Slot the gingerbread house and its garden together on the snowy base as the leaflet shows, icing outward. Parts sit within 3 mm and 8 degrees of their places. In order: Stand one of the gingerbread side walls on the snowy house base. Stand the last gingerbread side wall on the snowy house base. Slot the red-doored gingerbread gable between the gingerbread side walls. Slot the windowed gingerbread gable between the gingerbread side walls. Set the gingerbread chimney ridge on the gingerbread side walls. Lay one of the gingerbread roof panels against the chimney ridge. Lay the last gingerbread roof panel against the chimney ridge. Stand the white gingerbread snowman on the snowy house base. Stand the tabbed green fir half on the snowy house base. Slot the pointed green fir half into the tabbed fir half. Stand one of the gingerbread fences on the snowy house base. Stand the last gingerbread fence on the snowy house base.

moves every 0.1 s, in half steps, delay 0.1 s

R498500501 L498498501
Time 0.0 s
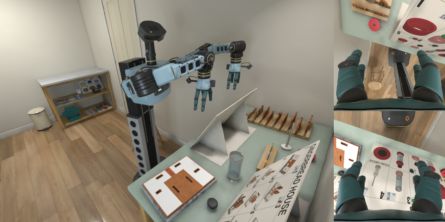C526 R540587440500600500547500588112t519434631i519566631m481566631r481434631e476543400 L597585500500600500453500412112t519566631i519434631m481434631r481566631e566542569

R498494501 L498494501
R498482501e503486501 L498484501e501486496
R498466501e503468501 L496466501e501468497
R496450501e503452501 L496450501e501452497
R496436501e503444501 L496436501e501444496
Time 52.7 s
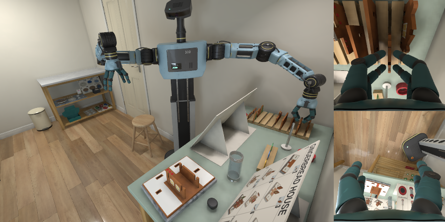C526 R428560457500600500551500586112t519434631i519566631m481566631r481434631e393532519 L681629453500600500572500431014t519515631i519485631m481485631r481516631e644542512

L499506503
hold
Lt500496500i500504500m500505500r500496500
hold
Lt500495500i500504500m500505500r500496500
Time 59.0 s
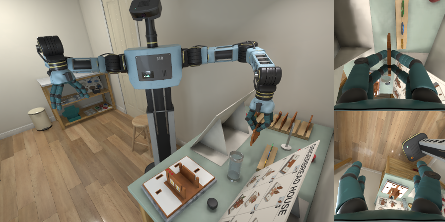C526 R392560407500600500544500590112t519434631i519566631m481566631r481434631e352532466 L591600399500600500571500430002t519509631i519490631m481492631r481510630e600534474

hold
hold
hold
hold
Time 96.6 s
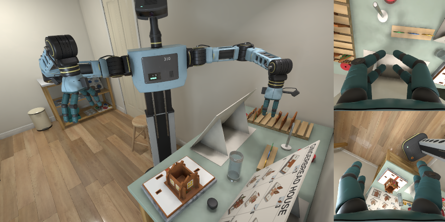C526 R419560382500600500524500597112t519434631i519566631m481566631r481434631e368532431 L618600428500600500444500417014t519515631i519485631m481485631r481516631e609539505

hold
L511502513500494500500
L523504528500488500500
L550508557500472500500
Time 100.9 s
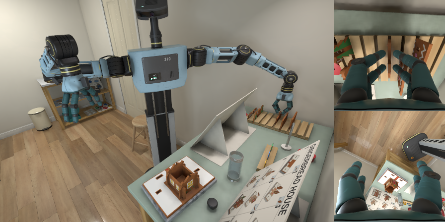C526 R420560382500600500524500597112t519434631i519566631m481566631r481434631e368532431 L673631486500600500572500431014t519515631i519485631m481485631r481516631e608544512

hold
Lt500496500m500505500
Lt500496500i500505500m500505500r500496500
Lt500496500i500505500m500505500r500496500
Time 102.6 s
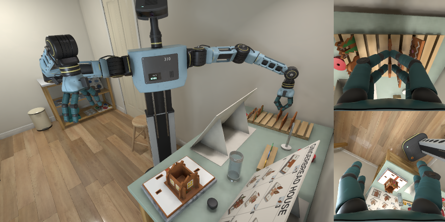C526 R420560382500600500524500597112t519434631i519566631m481566631r481434631e368532431 L673625486500600500572500431000t519507631i519494630m481492632r481511631e607542516

hold
L496490501500498500500
L492476496
L478454480500492500500
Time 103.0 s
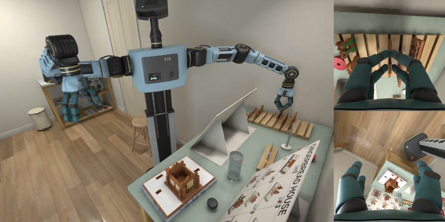C526 R420560382500600500524500597112t519434631i519566631m481566631r481434631e368532431 L673624486500600500573500432000t519507631i519494630m481492632r481511631e607542516

L458436460500488500500
L435430436500484500500
L415436416500480500500
Re499500498 L401448401500478500500e493500517
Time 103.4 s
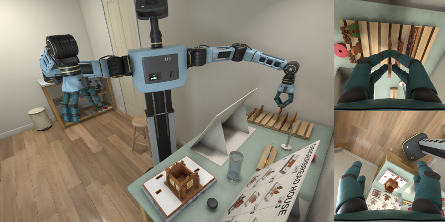C526 R420560382500600500524500597112t519434631i519566631m481566631r481434631e368532431 L664613477501600500578499438000t519507631i519494630m481492632r481511631e605540523

L393458396499474503500e499502503
L388464393499474503500e505502490
L385470397499472503500
L383472397499472503500
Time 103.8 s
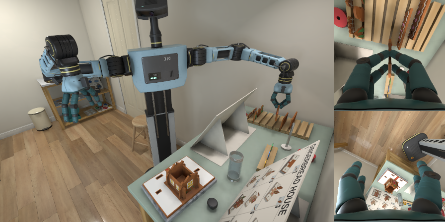C526 R420560382500600500524500597112t519434631i519566631m481566631r481434631e368533431 L646607459501600500587499450000t519507631i519494630m481492632r481511631e605541523

L382474400499472503500
L380474400499474503500
L378474401501474502500
L378476401501474502500
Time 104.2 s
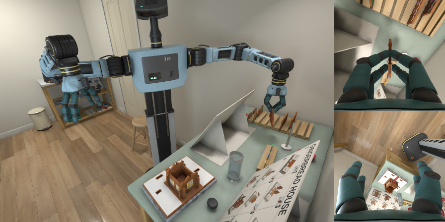C526 R420560382500600500524500597112t519434631i519566631m481566631r481434631e368533431 L627603441501600500593499464000t519507631i519494630m481492632r481511631e607540515

L378474401499474503500
L380474400499476503500
Re502500499 L383472397499478503500e506486396
L387472396499480503500
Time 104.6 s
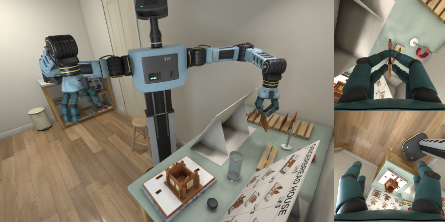C526 R420560382500600500524500597112t519434631i519566631m481566631r481434631e368533431 L607598424501600500598499478000t519507631i519494630m481492632r481511631e610539500

L390470393498482501500
L390470393498484501500
L389470395499488503500
L385472398499490503500
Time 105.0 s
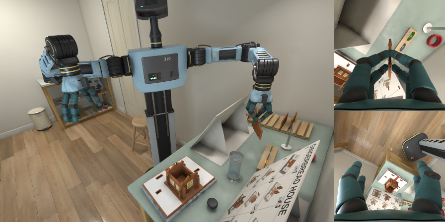C526 R420560382500600500524500597112t519434631i519566631m481566631r481434631e368533431 L589594405501600501599500488000t519507631i519494630m481492632r481511631e607536480

L381474404498490501500e450484382
L375476411498490501500e437480382
L369478419498490501500
L364482427498490501500
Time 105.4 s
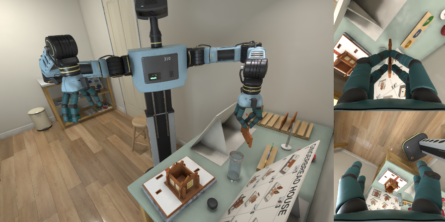C526 R420560382500600500524500597112t519434631i519566631m481566631r481434631e368533431 L569590389500600501600500494000t519507631i519494630m481492632r481511631e598533460

L360484435498490501500
L357488443498488501500
L355492450498484501500
L352498455498478501500
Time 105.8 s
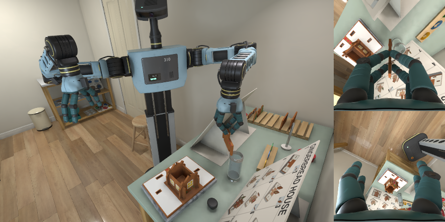C526 R419560382500600500524500597112t519434631i519566631m481566631r481434631e368533431 L545587378500600501600499501000t519507631i519494630m481492632r481511631e583532445

L352504459498472501500
L355512462498464501500
L363518468498456501500
L378528473496450501500
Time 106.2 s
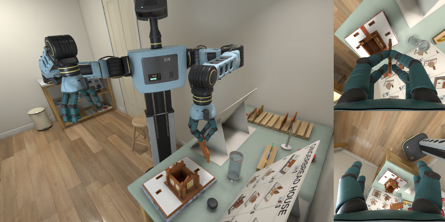C526 R419560382500600500524500597112t519434631i519566631m481566631r481434631e368533431 L521589371501600502598499520000t519507631i519494630m481492632r481511631e564533434

L395538478496446501500
L420548484496446501500
L444552490498448501500
L468550494498456501500
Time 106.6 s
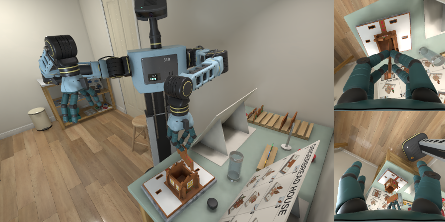C526 R419560382500600500524500597112t519434631i519566631m481566631r481434631e368533431 L505596367500600501587499549000t519507631i519494630m481492632r481511631e549537430

L485542499498468501500
L496530501498480501500
L501518502
L503508503
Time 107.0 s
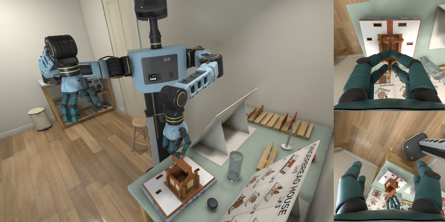C526 R419560382500600500524500597112t519434631i519566631m481566631r481434631e368533431 L503602367500600501579499562000t519507631i519494630m481492632r481511631e546540430

hold
L501500504
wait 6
L505500507
L506500506
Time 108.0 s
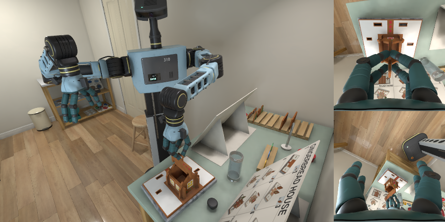C526 R419560382500600500524500597112t519434631i519566631m481566631r481434631e368533431 L503603367500600501579500562000t519507631i519494630m481492632r481511631e547540430

hold
hold
hold
L503498508499498503500
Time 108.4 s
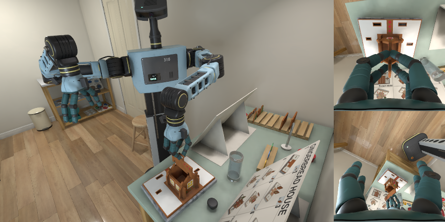C526 R419560382500600500524500597112t519434631i519566631m481566631r481434631e368533431 L504603367500600501579500562000t519507631i519494630m481492632r481511631e547540430

L505498509
hold
L504502505
L501506504
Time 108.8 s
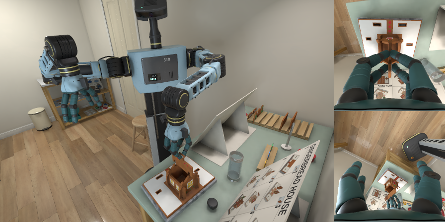C526 R419560382500600500524500597112t519434631i519566631m481566631r481434631e368533431 L504603368499600500578501563000t519507631i519494630m481492632r481511631e549540430

L501510504
L501512504
L501514504
L501512504
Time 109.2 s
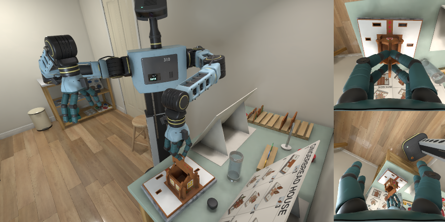C526 R419560382500600500524500597112t519434631i519566631m481566631r481434631e368533431 L504605368499600500578501562000t519507631i519494630m481492632r481511631e549541430

L501510504
L503508503
L503508503
L501508504
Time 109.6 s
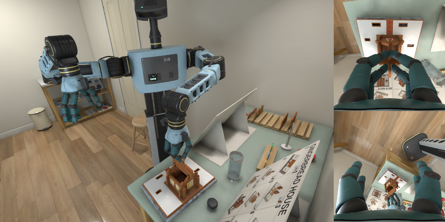C526 R419560382500600500524500597112t519434631i519566631m481566631r481434631e368533431 L504607368499600500578501562000t519507631i519494630m481492632r481511631e549542430

L501508504
hold
hold
hold
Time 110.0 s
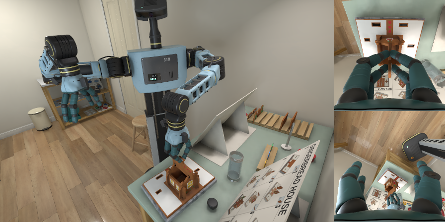C526 R419560382500600500524500597112t519434631i519566631m481566631r481434631e368533431 L504608368499600500578501562000t519507631i519494630m481492632r481511631e549542430

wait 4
L501494504
L501488504501500502500
L501488504499500504500
hold
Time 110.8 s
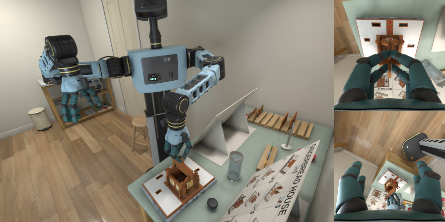C526 R419560382500600500524500597112t519434631i519566631m481566631r481434631e368533431 L504607368499600500578501562000t519507631i519494630m481492632r481511631e549542430

hold
hold
L501498504501500502500
L501498504
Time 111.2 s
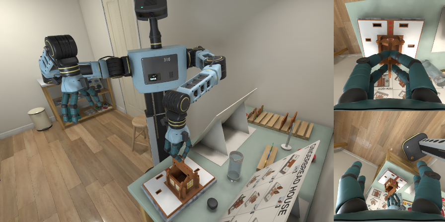C526 R419560382500600500524500597112t519434631i519566631m481566631r481434631e368533431 L504606368497600500578502562000t519507631i519494630m481492632r481511631e550542430

hold
hold
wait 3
L501498504499500498500
L501500504
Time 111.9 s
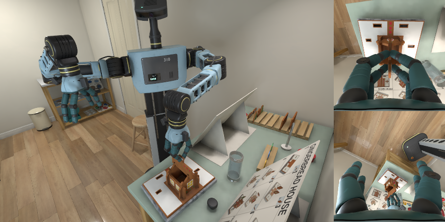C526 R419560382500600500524500597112t519434631i519566631m481566631r481434631e368533431 L504606368497600500578503562000t519507631i519494630m481492632r481511631e550542430

hold
L501502502
L501504502
L501506504
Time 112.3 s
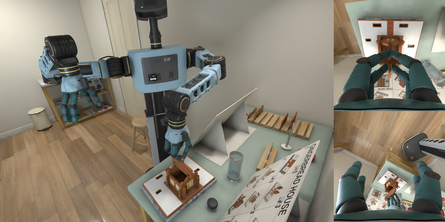C526 R419560382500600500524500597112t519434631i519566631m481566631r481434631e368533431 L504607368497600500578502562000t519507631i519494630m481492632r481511631e549542430

L501508504
L501508504
hold
hold
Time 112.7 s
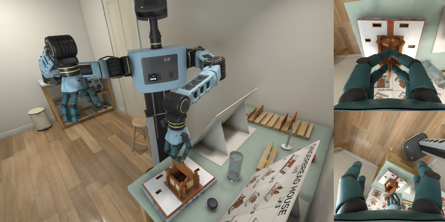C526 R419560382500600500524500597112t519434631i519566631m481566631r481434631e368533431 L504608368497600500578502562000t519507631i519494630m481492632r481511631e549542430

hold
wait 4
L501508504
L501514504
L501514504t500501500i500500499m500503498r500497499
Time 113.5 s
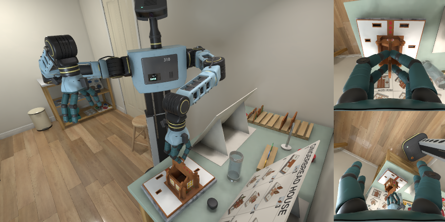C526 R419560382500600500524500597112t519434631i519566631m481566631r481434631e368533431 L503609368497600500578502562000t519507631i519494630m481492632r481511631e549543430

Lt500505500i500494500m500497499r500501499
Lt500507500i500491501m500493499r500504500
Lt500507500r500504500
Lm500495500
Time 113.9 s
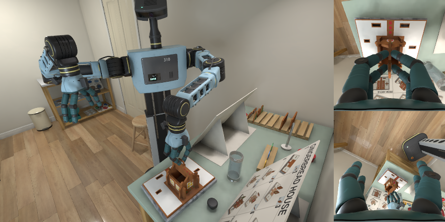C526 R419560382500600500524500597112t519434631i519566631m481566631r481434631e368533431 L503610368497600500578502562008t519513631i519488631m481488631r481513631e549544430

L503496503
L503484503m500499500
L506466504500504500500i500499500
L520438508506522504500
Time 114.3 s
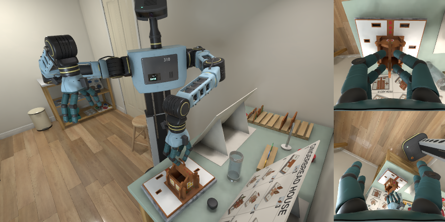C526 R419560382500600500524500597112t519434631i519566631m481566631r481434631e368533431 L504609368497600500578502562014t519516631i519485631m481484631r481515631e549543430

L541416515513544508500t500506500i500493500m500494500r500507500
L575414526518554509500t500518500i500481500m500482500r500519500
L606428537517554507500t500529500i500470500m500471500r500530500
L630446543513544506500t500536500i500463500m500463500r500536500
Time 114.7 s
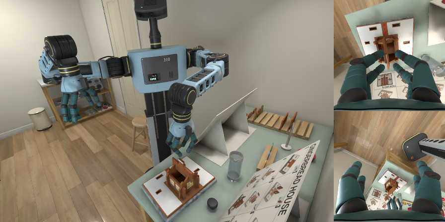C526 R419560382500600500524500597112t519434631i519566631m481566631r481434631e368533431 L511597370495600507590502543036t519527631i519475631m481475631r481525631e558537432

L640462548510534503500t500531501i500464500m500464500r500536500
L645474550507526502500t500520500i500475499r500525499
L645482550506522500500t500511499
L645488550506526500500m500495499
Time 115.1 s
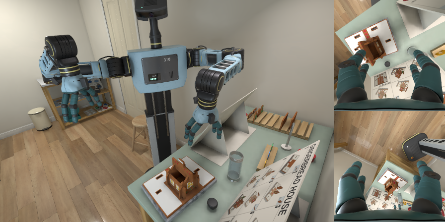C526 R419560382500600500524500597112t519434631i519566631m481566631r481434631e368533431 L534590378495599513597502525110t519563632i519437632m481437632r481563632e576535440

L645492550506530498500
L645496550506538500500
L648496552508544499500
L646496552508552499500
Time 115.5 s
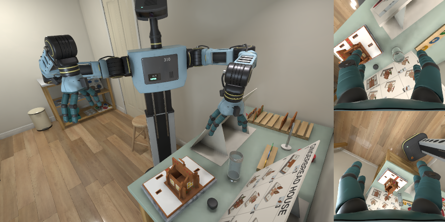C526 R419560382500600500524500597112t519434631i519566631m481566631r481434631e368533431 L558589386497599516600502506112t519566631i519434631m481434631r481566631e589535450

L647492554509560497500e547488553
L643492555511568496500
L643490555513576493500
L641490556512582492500
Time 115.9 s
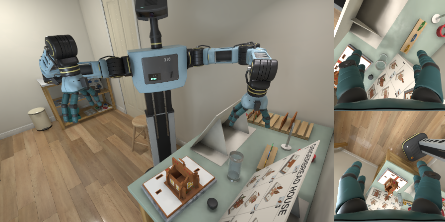C526 R419560382500600500524500597112t519434631i519566631m481566631r481434631e368533431 L582588394504598520596502472112t519566631i519434631m481434631r481566631e597533460

L642492558511586490500
L640492559513586489500
L640492561514586486500
L640492559513582483500
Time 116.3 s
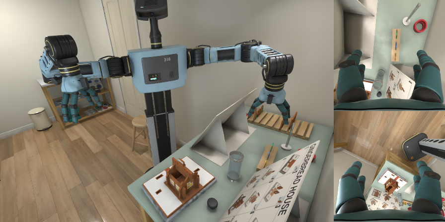C526 R419560382500600500524500597112t519434631i519566631m481566631r481434631e368533431 L606587404519596521571501430112t519566631i519434631m481434631r481566631e603533470

L640492559510578480500
L640494559509570478500
L640494561507564478500
L641496562505560477500e518508587
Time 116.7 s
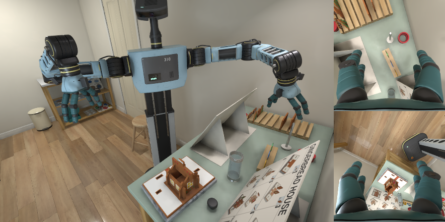C526 R420560382500600500524500597112t519434631i519566631m481566631r481434631e368533431 L630585413536592514535500406112t519566631i519434631m481434631r481566631e608534484

L638498561505556477500
L629498558502552480500
L616498552500546483500
L586498539500534487500
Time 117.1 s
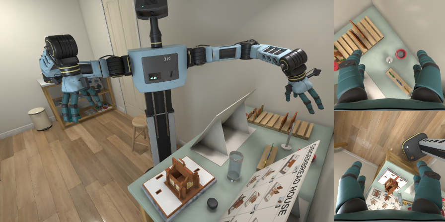C526 R420560382500600500524500597112t519434631i519566631m481566631r481434631e368532431 L652585422548588502503500400112t519566631i519434631m481434631r481566631e610536498

L557498529499522490500
L529498515500512494500
hold
hold
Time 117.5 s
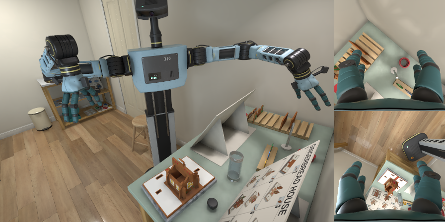C526 R420560382500600500524500597112t519434631i519566631m481566631r481434631e368532431 L662585426552585495490500400112t519566631i519434631m481434631r481566631e609537502

hold
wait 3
L496500501
hold
hold
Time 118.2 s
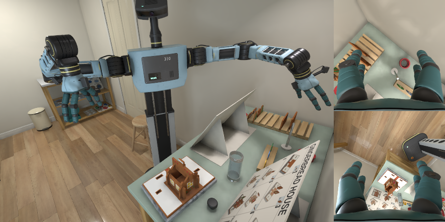C526 R420560382500600500524500597112t519434631i519566631m481566631r481434631e368532431 L662585426553585495490500400112t519566631i519434631m481434631r481566631e609537502

hold
L498498501
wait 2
Lt500502499i500498499m500498499r500502499
Lt500509496i500491496m500491496r500509496
Lt500519489i500481489m500481489r500519489
